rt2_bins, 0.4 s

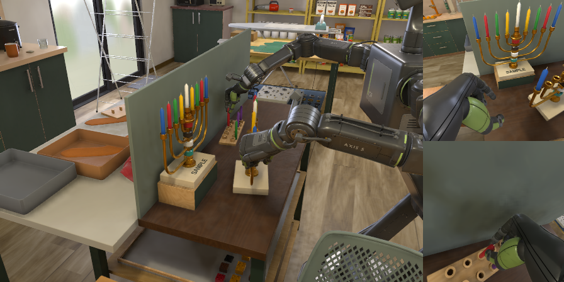R 589 -360 938, 17 10 -98, 51 -86 0, 0, tips 15 34 124, 16 56 125, 6 44 67, -10 40 59, -22 40 54. L 504 327 1071, -9 -50 -86, -99 17 0, 20, tips 15 -23 124, 15 -71 126, 7 -43 74, -10 -40 66, -22 -39 60. Base. Camera 570 1166 1542, 6 -89 -45, -100 -6 0

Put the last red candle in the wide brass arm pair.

0 131 186 164 130 128 155 255 128 128 128 128 128 128 128 128 127 128 128 128 128 128 127 128 128 128 128 128 128 204 128 128 128 128 128 128 128 128 128 128 128 128 128 128 128 128 128 128
